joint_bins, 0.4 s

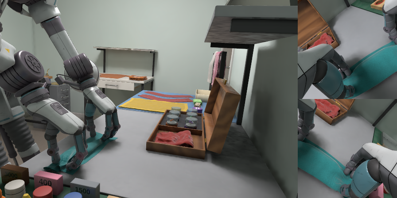R joints 82 77 -120 131 10 -55 97, 412 -340 803, -8 1 -100, 99 -13 -8, 28, tips 21 34 153, 30 82 155, 6 83 155. L joints 38 15 -68 114 2 -89 57, 454 -154 803, -8 1 -100, -97 25 8, 28, tips 21 -34 153, 30 -82 155, 6 -82 155. Torso joints 541. Camera 648 -844 1096, -3 98 -22, 100 5 6

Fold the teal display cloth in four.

122 125 128 136 120 117 136 61 128 128 128 128 128 128 129 128 128 124 136 125 139 126 126 132 61 128 128 128 128 128 127 128 128 128 128
